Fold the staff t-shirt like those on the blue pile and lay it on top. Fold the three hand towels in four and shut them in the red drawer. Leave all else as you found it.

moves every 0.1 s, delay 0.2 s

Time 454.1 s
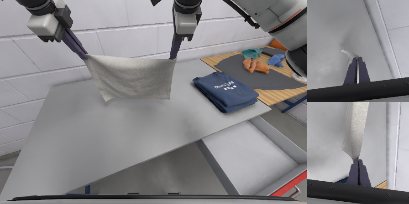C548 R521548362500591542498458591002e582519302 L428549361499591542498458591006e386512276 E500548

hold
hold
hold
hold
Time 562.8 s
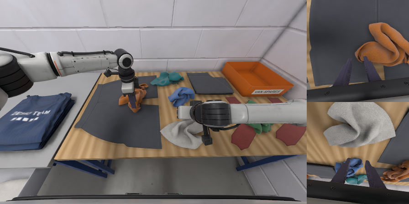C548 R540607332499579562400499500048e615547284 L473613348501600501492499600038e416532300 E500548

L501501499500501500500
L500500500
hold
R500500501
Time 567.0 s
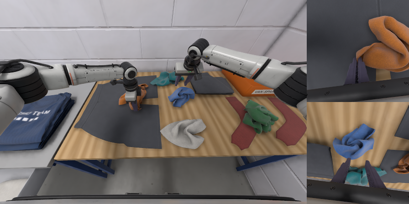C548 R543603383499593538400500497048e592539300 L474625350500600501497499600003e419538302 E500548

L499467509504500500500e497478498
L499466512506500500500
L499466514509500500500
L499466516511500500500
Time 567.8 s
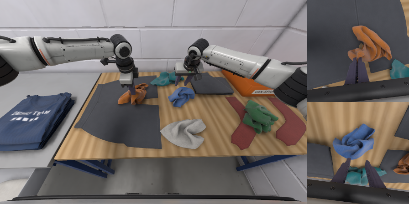C548 R543603383499593538400500497048e592539300 L472596361499597524497476597003e414522298 E500548

L498466513511500500500
L498465510511500500500
L497464507511500500500
L497464505511500501500
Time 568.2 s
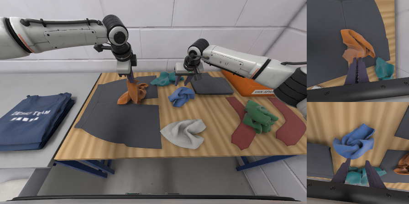C548 R543603383499593538400500497048e592540300 L472581367499592539497461592003e411515296 E500548

L497463504511500501500
L498463504511500500500e494483490
L498463504510500500500
L498463503510500500500
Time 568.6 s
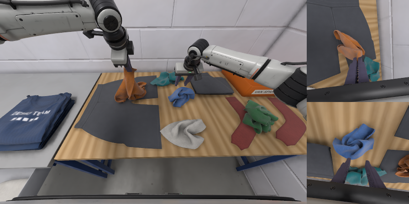C548 R543603383499593538400500497048e592540300 L470567369498585552497448585003e409510293 E500548

L498462503511500501500
L497462503512500501500
L498462503511500500500e495487490
L498463503510500500500e497487490
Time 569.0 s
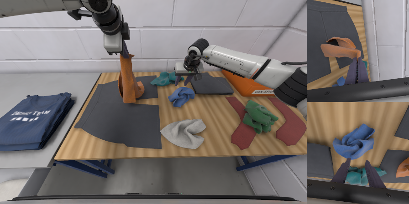C548 R543603383499593538400500497048e592539300 L469548371498574567498433574003e406503288 E500548

L498463502509500500500e498488491
L497463499508500500500
L496463497507500500500
L495464496507500500500
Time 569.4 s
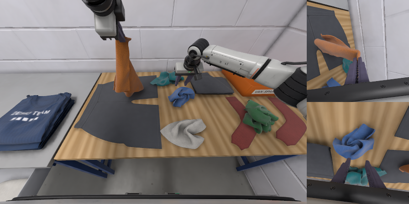C548 R543603383499593537400500497048e592539300 L468531372498564577498423564003e404497283 E500548

L495464495507500501500
L495464493507500501500
L495464491507500500500e496489488
L495469492506499500500e496490488
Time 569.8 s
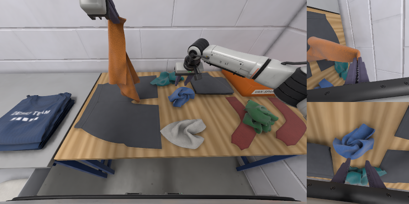C548 R543603383499593538400500497048e592539300 L466515370498556583499417556003e403494279 E500548

L496474493505500500500e497493491
L497480495504500500500
L498486496503500500500
L499493498502500500500
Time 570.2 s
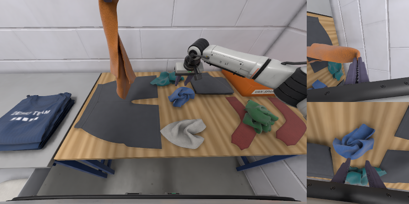C548 R543603383499593538400500497048e592539300 L464503366498549587498413549003e401491276 E500548

hold
hold
hold
hold
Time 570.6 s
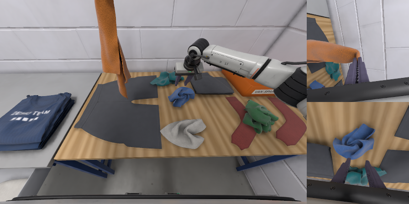C548 R543602383499593538400500497048e592539300 L464500365498547588498412547003e401490275 E500548

hold
hold
L500499500
hold
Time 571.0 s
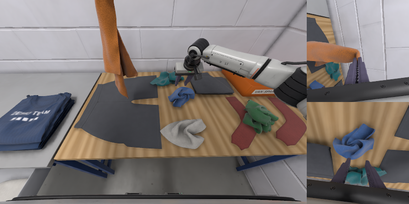C548 R543602383499593538400500497048e592539300 L464500365498547588498412547003e401490275 E500548

hold
hold
L500500500
hold
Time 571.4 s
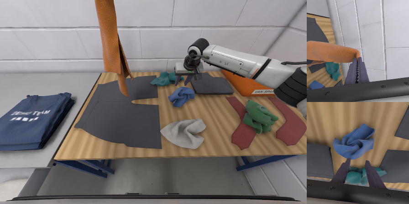C548 R543602383499593538400500497048e592539300 L464499365498547588498412547003e401490275 E500548

hold
hold
hold
hold
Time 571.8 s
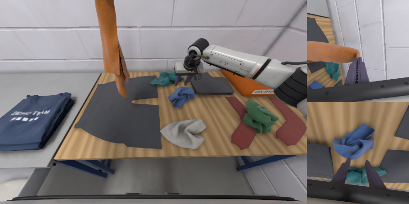C548 R543602383499593538400500497048e592539300 L464499365498547588498412547003e401490275 E500548

hold
hold
hold
hold
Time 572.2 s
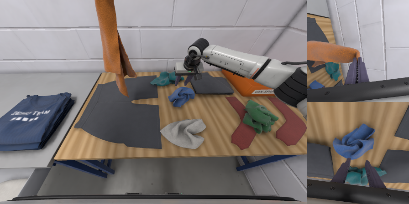C548 R543602383499593538400500497048e592539300 L464500365498547588498412547003e401490275 E500548

hold
hold
hold
hold
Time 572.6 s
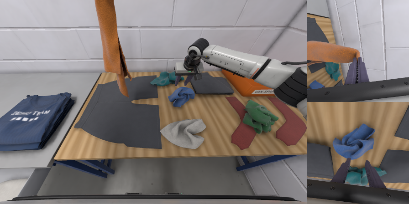C548 R543602383499593538400500497048e592539300 L464500365498547588498412547003e401490275 E500548

hold
hold
hold
hold
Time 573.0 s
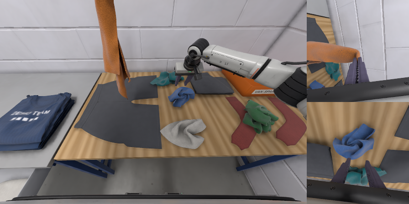C548 R543602383499593538400500497048e592539300 L464500365498547588498412547003e401490275 E500548

hold
hold
hold
hold
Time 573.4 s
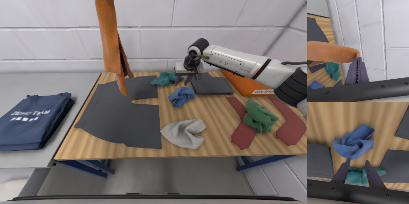C548 R543602383499593538400500497048e592539300 L464500365498547588498412547003e401490275 E500548

hold
hold
hold
hold
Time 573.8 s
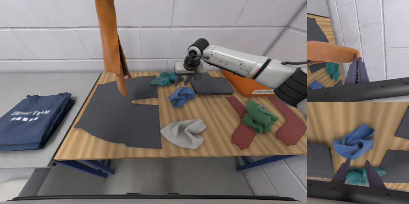C548 R543602383499593538400500497048e592539300 L464500365498547588498412547003e401490275 E500548

hold
hold
hold
hold
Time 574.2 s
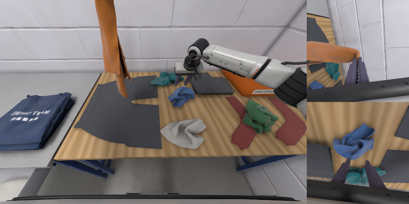C548 R543602383499593538400500497048e592539300 L464500365498547588498412547003e401490275 E500548

hold
hold
hold
hold
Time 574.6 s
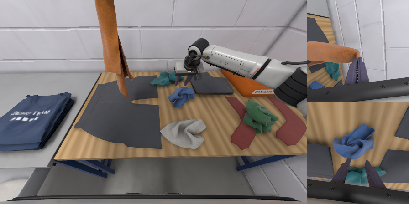C548 R543602383499593538400500497048e592539300 L464500365498547588498412547003e401490275 E500548

hold
hold
hold
hold
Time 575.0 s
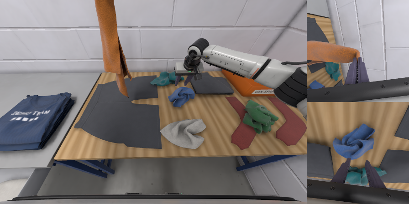C548 R543602383499593538400500497048e592539300 L464500365498547588498412547003e401490275 E500548

hold
hold
hold
hold
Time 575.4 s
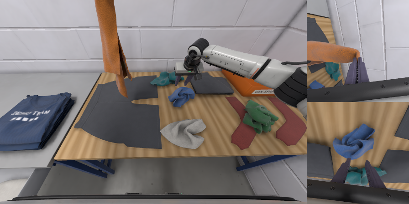C548 R543602383499593538400500497048e592539300 L464500365498547588498412547003e401490275 E500548

hold
hold
hold
hold
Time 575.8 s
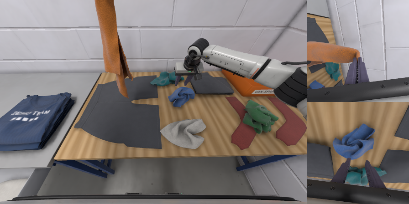C548 R543602383499593538400500497048e592539300 L464500365498547588498412547003e401490275 E500548

hold
hold
hold
hold
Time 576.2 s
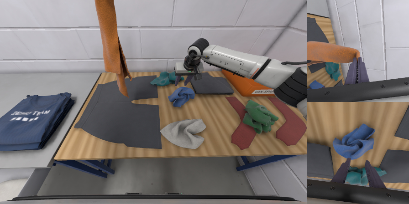C548 R543602383499593538400500497048e592539300 L464500365498547588498412547003e401490275 E500548

hold
hold
hold
hold
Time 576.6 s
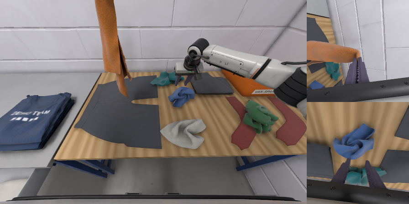C548 R543602383499593538400500497048e592539300 L464500365498547588498412547003e401490275 E500548

hold
hold
hold
hold
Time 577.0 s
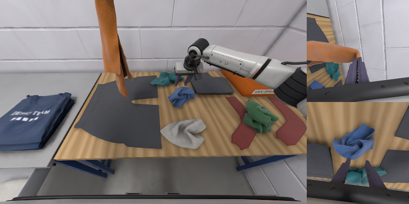C548 R543602383499593538400500497048e592539300 L464500365498547588498412547003e401490275 E500548

hold
hold
hold
hold
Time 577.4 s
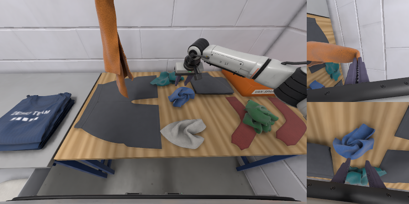C548 R543602383499593538400500497048e592539300 L464500365498547588498412547003e401490275 E500548

hold
hold
hold
hold
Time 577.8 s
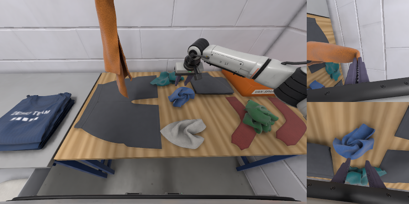C548 R543602383499593538400500497048e592539300 L464500365498547588498412547003e401490275 E500548

hold
hold
hold
hold
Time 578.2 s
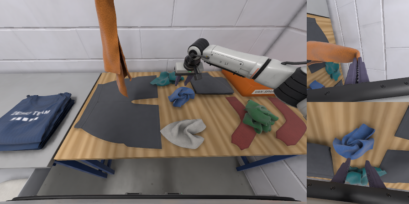C548 R543602383499593538400500497048e592539300 L464500365498547588498412547003e401490275 E500548

hold
hold
hold
hold
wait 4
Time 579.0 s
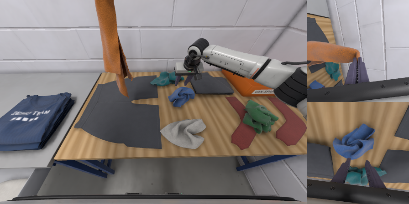C548 R543602383499593538400500497048e592539300 L464500365498547588498412547003e401490275 E500548

hold
hold
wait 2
B500500508
B501500524
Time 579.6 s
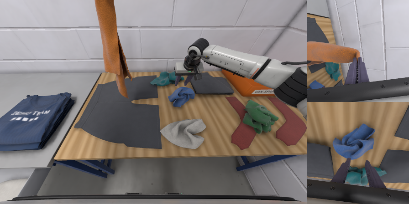C548 R543602383499593538400500497048e592539300 L464500365498547588498412547003e401490275 E500548

R498500500 L498500500 B503500542
R497500500 L497500500 B504500554
L498500500 B504500558
R500500500 B504500554
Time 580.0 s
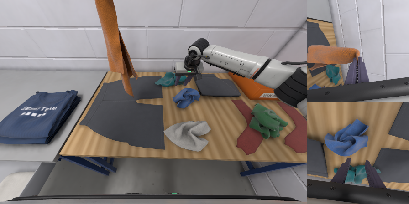C548 R543602383499593538400500497048e592539300 L464499365497547588498412547003e401490275 E500548

B503500543
B502500527
hold
R502500500 L502499500
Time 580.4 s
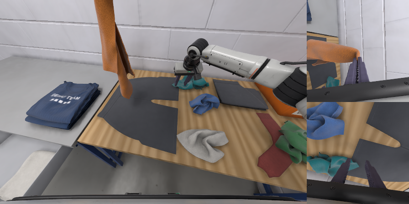C548 R543603383499593537400500497048e592539300 L463499365498547588498412547003e401490274 E500548

R502500500
L501500500
hold
hold
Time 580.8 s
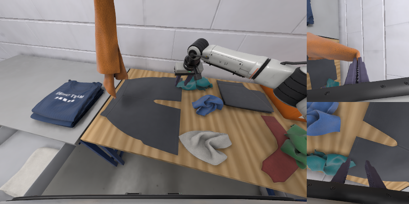C548 R543603383499593538400500497048e592539300 L464499365497547588499412547003e401490275 E500548

hold
hold
hold
hold
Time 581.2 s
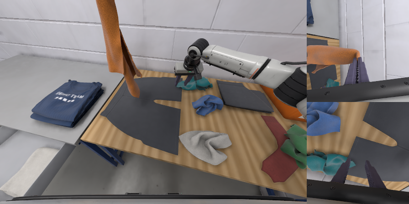C548 R543603383499593538400500497048e592539300 L464499365498547588499412547003e401490275 E500548

hold
hold
hold
hold
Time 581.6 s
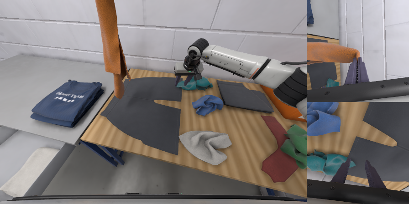C548 R543603383499593538400500497048e592539300 L464500365498547588499412547003e401490275 E500548

hold
hold
hold
hold
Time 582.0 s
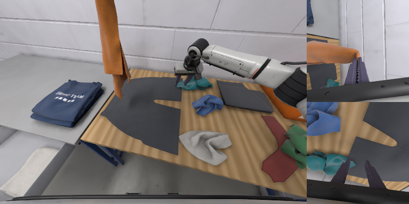C548 R543603383499593538400500497048e592539300 L464499365498547588499412547003e401490275 E500548

hold
hold
hold
hold
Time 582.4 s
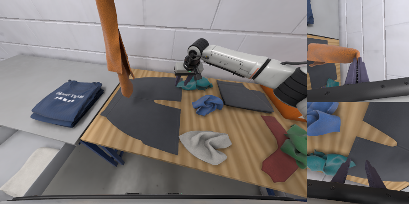C548 R543603383499593538400500497048e592539300 L464499365498547588499412547003e401490275 E500548

hold
hold
hold
hold
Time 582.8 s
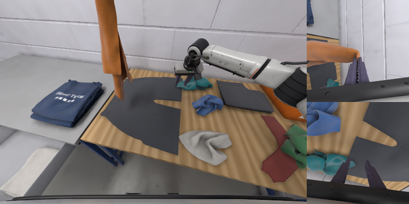C548 R543603383499593538400500497048e592539300 L464499365498547588499412547003e401490275 E500548

hold
hold
hold
hold
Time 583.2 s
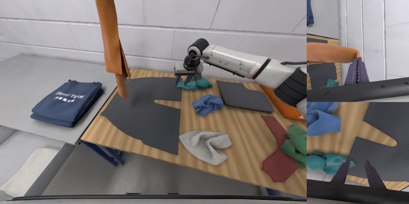C548 R543603383499593538400500497048e592539300 L464499365498547588499412547003e401490275 E500548

hold
hold
hold
hold
